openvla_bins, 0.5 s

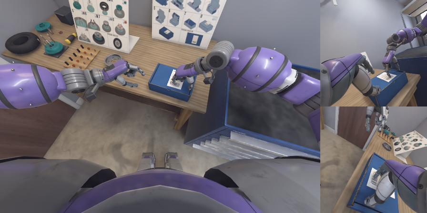R 110 -108 545, 7 44 90, -89 -38 26, 43, tips 15 6 124, 15 84 125, 6 44 74, -10 41 66. L -93 -118 463, 65 20 74, -57 77 30, 26, tips 15 -18 124, 15 -75 125, 7 -44 74, -10 -40 66. Base. Head 0 66. Camera 537, 0 -41 -91

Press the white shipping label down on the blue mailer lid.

128 128 128 128 128 128 126 128 128 128 129 132 128 128 128 128 128 128 128 127 129 128 128 128 128 70 128 128 128 128 128 128 128 128 128 128 128 128 128 128 128 128 128
